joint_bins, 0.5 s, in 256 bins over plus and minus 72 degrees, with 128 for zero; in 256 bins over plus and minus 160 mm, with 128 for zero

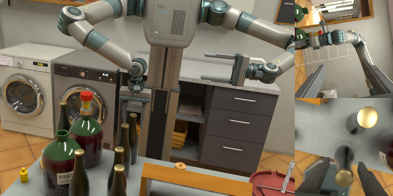R joints 81 27 -113 105 -106 66 82, 535 -111 200, 0 0 -100, 0 -100 0, 65. L joints 55 70 -79 113 -5 47 -21, 477 168 480, 0 -100 0, 0 0 100, 85. Torso joints 924. Base. Camera 1573 -9 744, -93 -4 -37, -8 99 9

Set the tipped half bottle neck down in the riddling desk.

128 128 128 128 128 128 128 1 128 128 128 128 128 128 128 169 128 128 128 128
